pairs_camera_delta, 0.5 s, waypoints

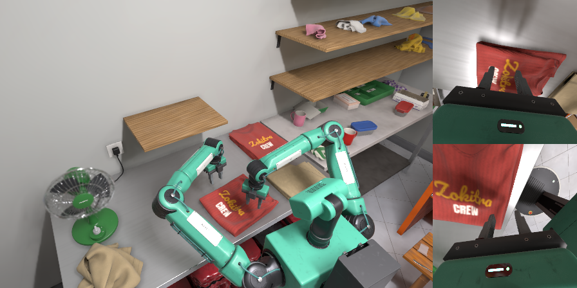R 172 275 1257, 1 79 61, 89 28 -37, 44. L -2 178 1379, 6 81 59, 77 -41 48, 47. Base. Camera 1974, 1 -79 -61

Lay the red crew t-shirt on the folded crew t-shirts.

R: position x=-27 y=+14 z=-12 rotation rx=-0.1 ry=+27.1 rz=+20.9 grip=+3 | L: position x=-19 y=+10 z=-8 rotation rx=-0.5 ry=+1.4 rz=-2.0 | base forward=+0 left=+0 turn_left=+0.0
